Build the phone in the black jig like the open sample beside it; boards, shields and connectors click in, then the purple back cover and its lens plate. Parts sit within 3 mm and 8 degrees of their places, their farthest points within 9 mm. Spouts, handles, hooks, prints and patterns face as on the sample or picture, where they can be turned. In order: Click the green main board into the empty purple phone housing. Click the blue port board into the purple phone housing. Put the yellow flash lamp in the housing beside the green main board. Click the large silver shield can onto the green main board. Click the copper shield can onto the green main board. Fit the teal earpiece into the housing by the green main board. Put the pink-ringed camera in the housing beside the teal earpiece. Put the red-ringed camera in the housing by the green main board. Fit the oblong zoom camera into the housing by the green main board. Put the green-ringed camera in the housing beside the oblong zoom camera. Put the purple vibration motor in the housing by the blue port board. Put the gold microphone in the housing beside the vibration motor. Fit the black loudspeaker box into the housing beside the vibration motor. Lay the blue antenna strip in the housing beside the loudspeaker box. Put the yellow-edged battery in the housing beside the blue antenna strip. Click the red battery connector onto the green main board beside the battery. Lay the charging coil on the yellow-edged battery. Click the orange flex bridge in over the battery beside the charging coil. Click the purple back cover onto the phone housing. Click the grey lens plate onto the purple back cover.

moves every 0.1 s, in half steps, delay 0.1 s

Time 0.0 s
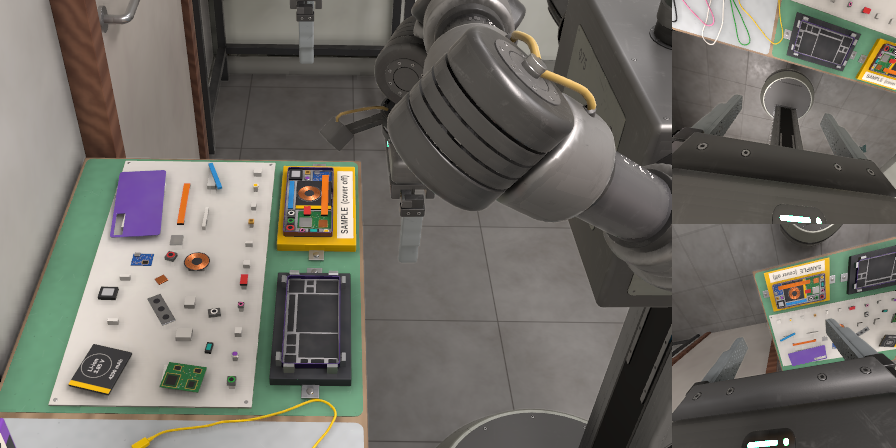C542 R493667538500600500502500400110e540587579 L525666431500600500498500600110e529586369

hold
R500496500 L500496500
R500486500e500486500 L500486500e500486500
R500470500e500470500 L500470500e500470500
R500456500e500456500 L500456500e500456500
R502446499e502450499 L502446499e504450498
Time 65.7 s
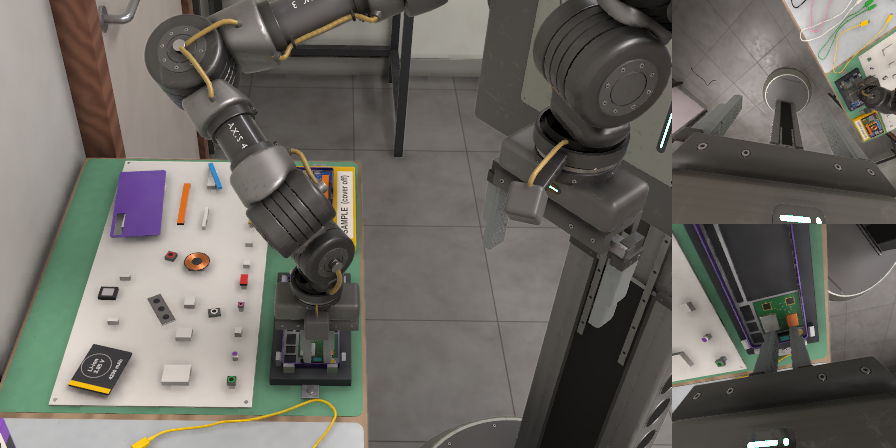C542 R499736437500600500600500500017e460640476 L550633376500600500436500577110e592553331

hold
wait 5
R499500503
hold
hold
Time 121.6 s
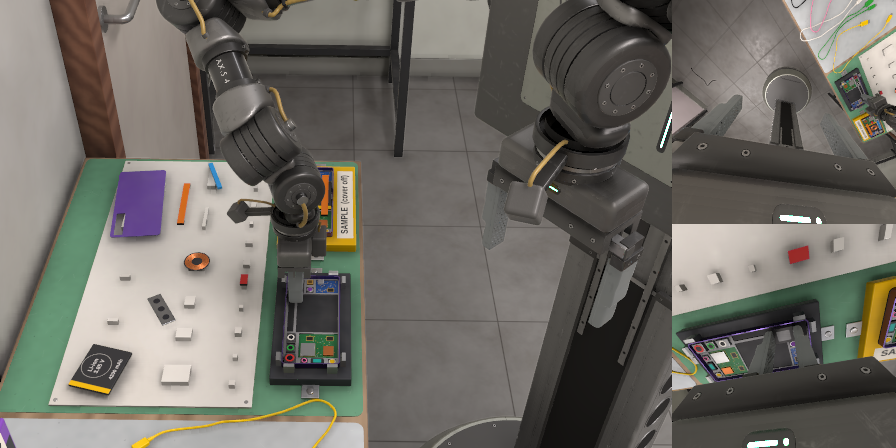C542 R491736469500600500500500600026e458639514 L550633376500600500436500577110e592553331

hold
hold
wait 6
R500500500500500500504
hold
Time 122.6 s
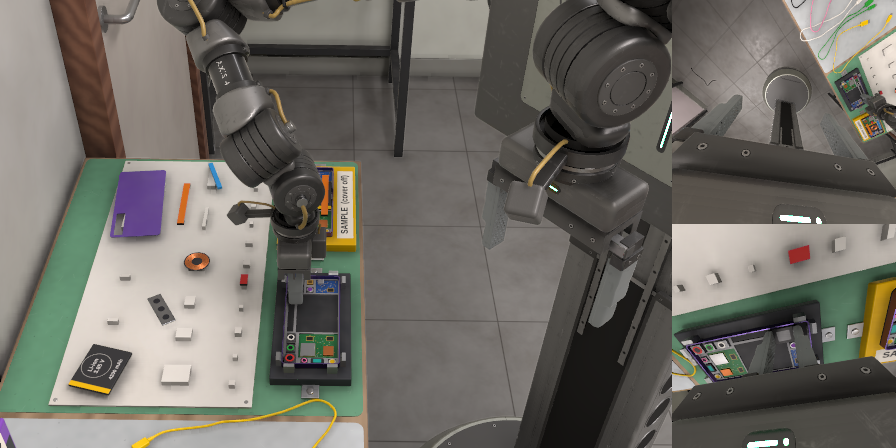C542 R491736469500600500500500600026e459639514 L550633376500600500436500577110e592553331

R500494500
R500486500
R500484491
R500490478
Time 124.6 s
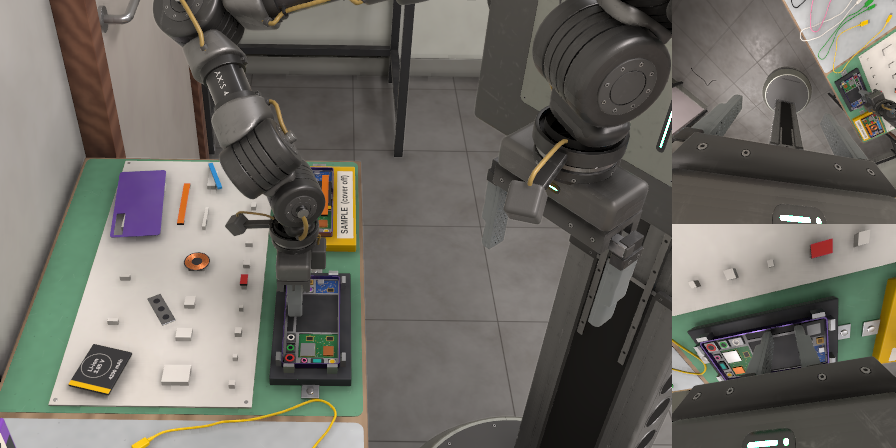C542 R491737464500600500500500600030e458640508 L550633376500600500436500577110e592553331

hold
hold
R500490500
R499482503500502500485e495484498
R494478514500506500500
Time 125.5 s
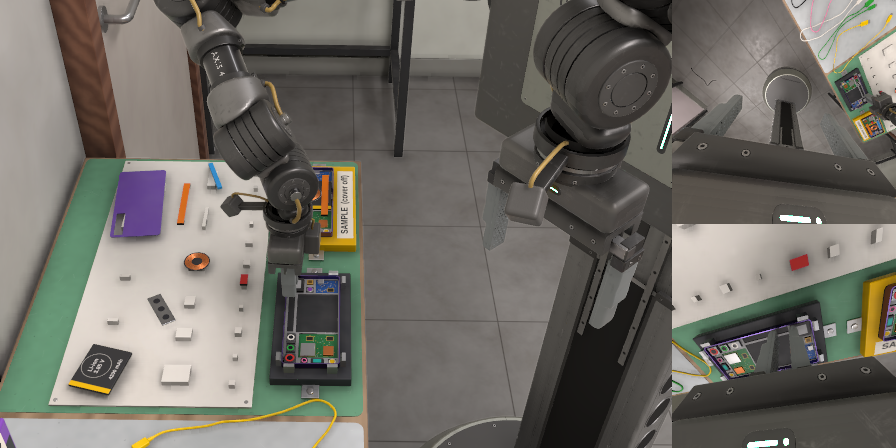C542 R487732469500600500509500600015e458635515 L550633376500600500436500577110e592553331

R444494618499550498500
R442496622500554500500
R440498623501556502500
R441498620501554502500
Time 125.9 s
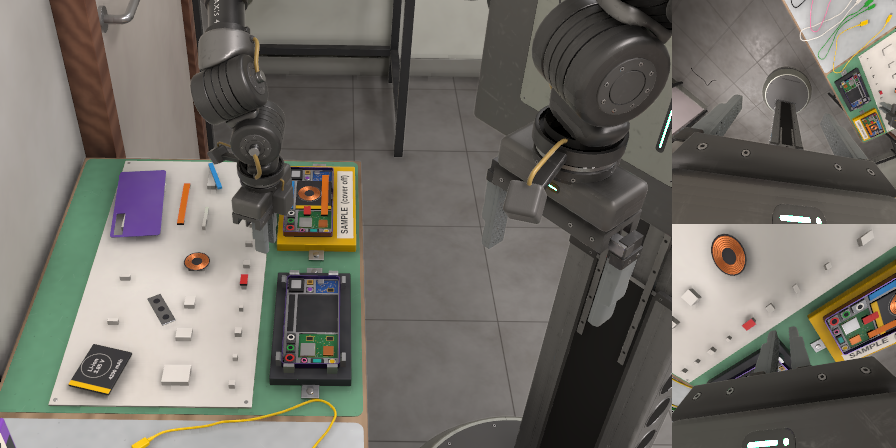C542 R476730492501600500543500590015e466627543 L550633376500600500437500577110e592553331

R441500620500554500500
R442502622500554500500
R441504620500554500500
R444508614500550500500
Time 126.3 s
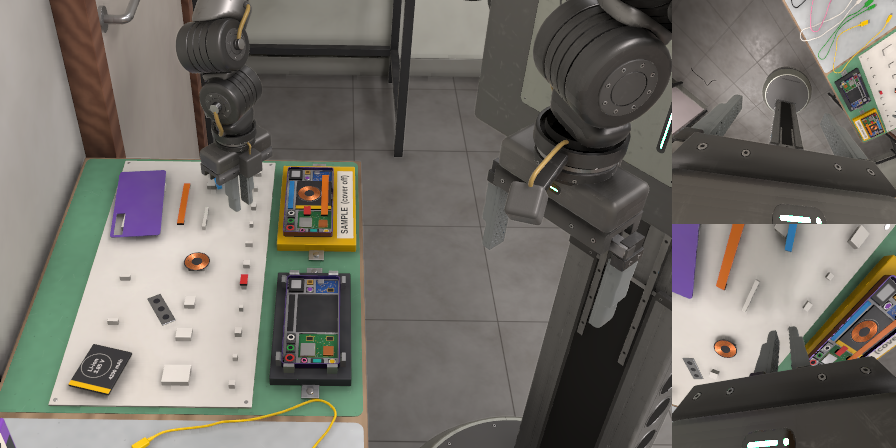C542 R464730517501600500574500568015e477619560 L550633376500600500436500577110e592553331

R448510603500546500500
R461510584501538502500
R469508564501528502500
R482506540500518500500
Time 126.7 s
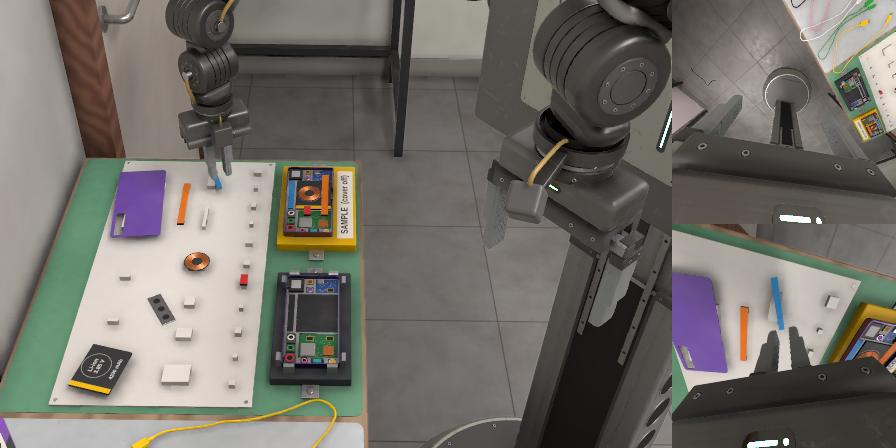C542 R454732538500600500591500540015e483616566 L550633376500600500436500577110e592553331

R490504520500510500500
R496502506
hold
hold
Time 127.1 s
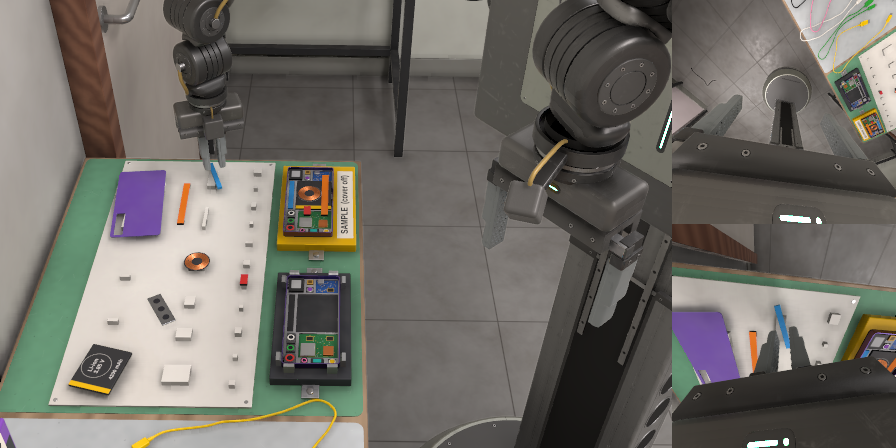C542 R451733544500600499595500532015e483616567 L550633376500600500436500577110e592553331

hold
hold
R500504500
R499512498500498500500
R501518497
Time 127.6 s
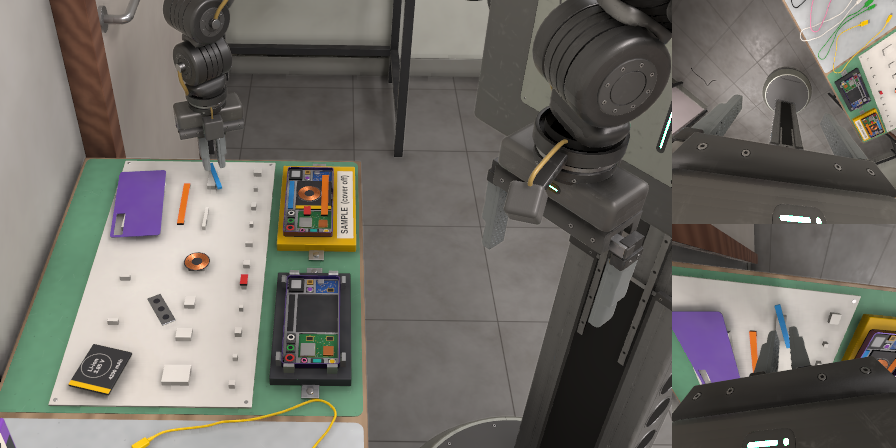C542 R451733544500600500595500532015e483616567 L550633376500600500437500577110e592553331

R501522497
R500518500
R500514500
R500508500
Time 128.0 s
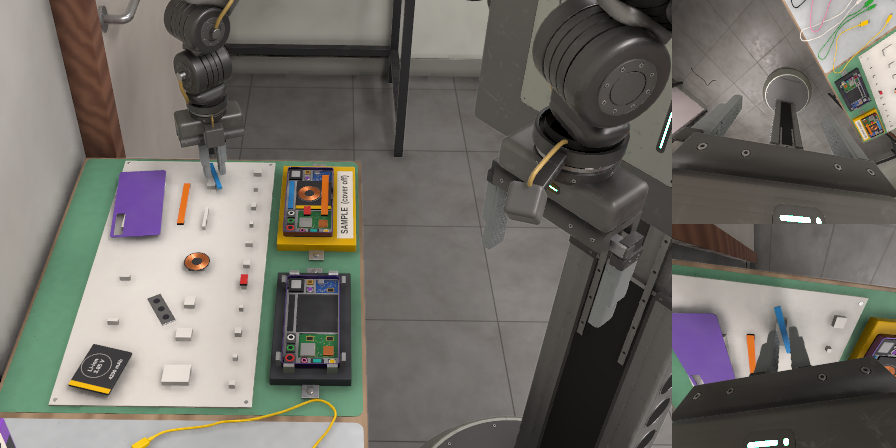C542 R451737543500600500594500533015e481618565 L550633376500600500437500577110e592553331

R500504500
hold
hold
R500500500503500501492
hold
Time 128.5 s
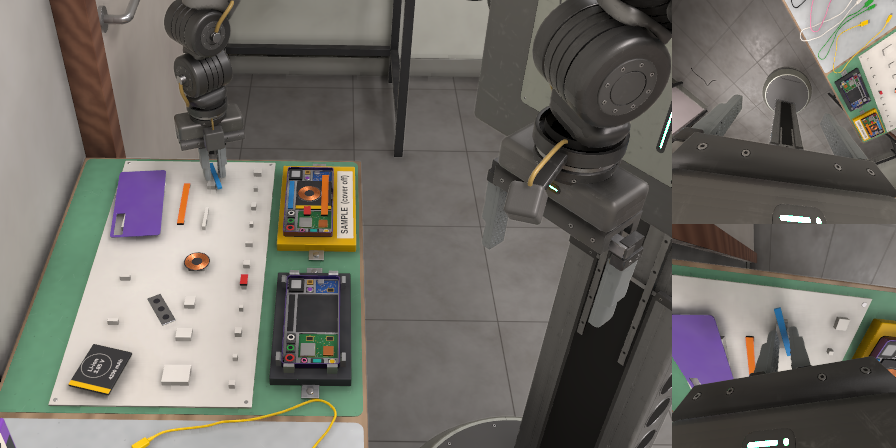C542 R451739543500600500594500533015e481619564 L550633376500600500436500577110e592553331

R500500500500500500500
hold
hold
hold
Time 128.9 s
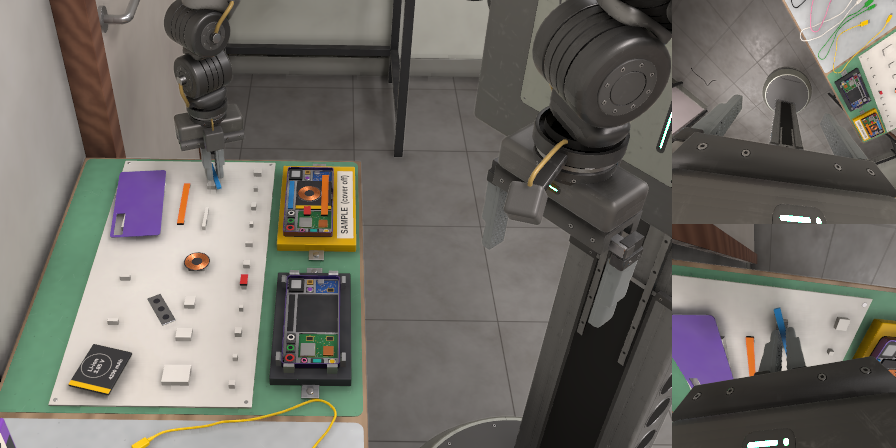C542 R451739543500600500594500533008e481619564 L550633376500600500436500577110e592553331

R502490499500500500497
R503480496
R506470486
R516468468500504500500
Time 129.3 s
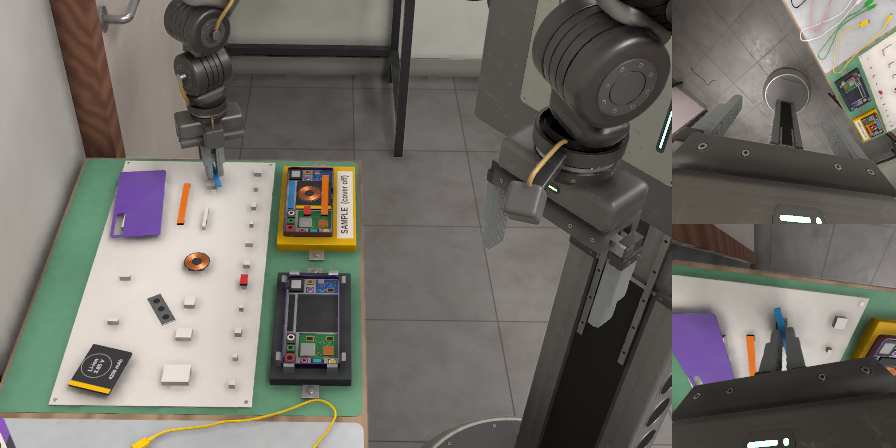C542 R451737543500600500594500533007e481618565 L550633376500600500436500577110e592553331

R527468438500508500500
R539474412500510500500
R549482390500512500500
R554488378500514500500e460518459
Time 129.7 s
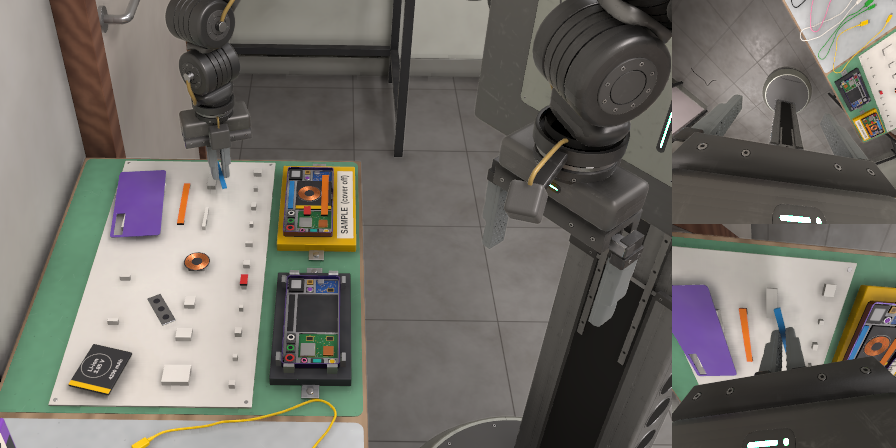C542 R456731532500600500596500529007e482616565 L550633376500600500437500577110e592553331

R557494370500514500500
R556496373500514500500
R560502373499516498500
R559502374499516498500
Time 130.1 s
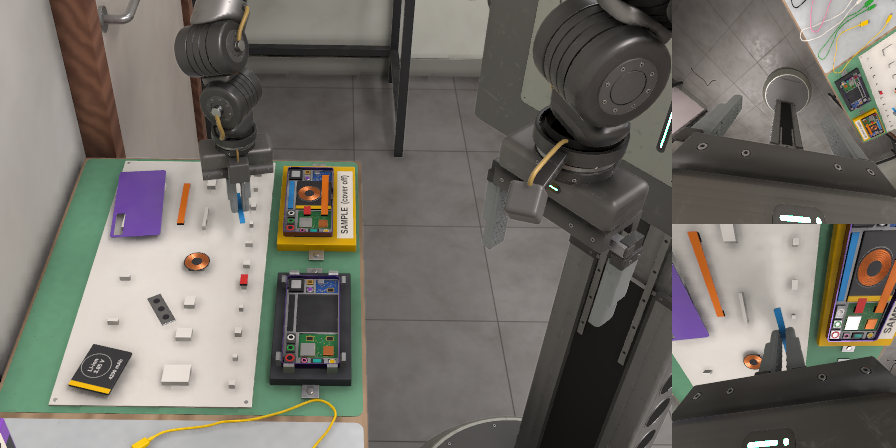C542 R467729507499600500598500519007e473621555 L550633376500600500436500577110e592553331

R556504373499516498500e441542380
R559506374500514500500
R554510382500514500500
R549514391500514500500
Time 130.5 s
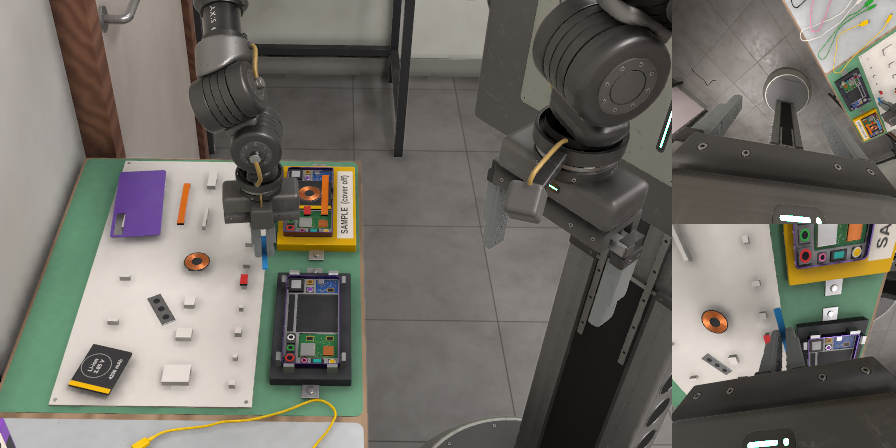C542 R479730481500600500600500509007e461630531 L550633376500600500437500577110e592553331

R541514411500512500500
R531512431500508500500
R519508457500506500500
R509506478
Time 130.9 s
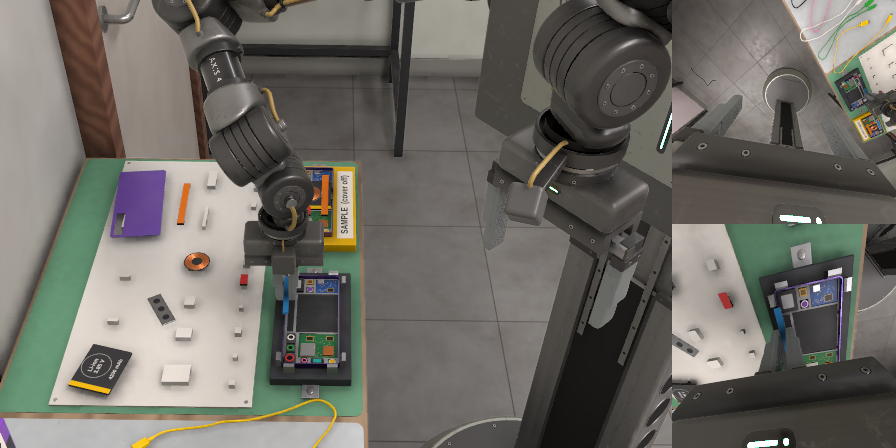C542 R488733462500600500600500501007e457638509 L550633376500600500437500577110e592553331

R505502491
hold
hold
hold
